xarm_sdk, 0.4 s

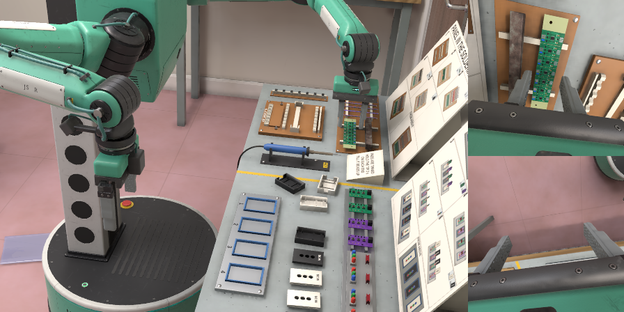R 208 -661 928, 0 0 -100, 0 100 0, 110. L 632 -49 823, 0 0 -100, -100 0 0, 44. Base. Camera 543 -1580 1621, -12 85 -52, 99 16 3
right.set_servo_cartesian([207.7, -661.1, 927.7, 179.9, -0.1, -180.0])
right.set_gripper_position(850)
left.set_servo_cartesian([631.6, -49.3, 823.0, -179.7, 0.0, -90.2])
left.set_gripper_position(336)
base.move(0.0, 0.0, 0.0)

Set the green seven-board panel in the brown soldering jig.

right.set_servo_cartesian([207.6, -661.0, 927.8, 180.0, -0.1, -180.0])
left.set_servo_cartesian([632.0, -49.9, 811.7, -179.7, -0.1, -90.2])
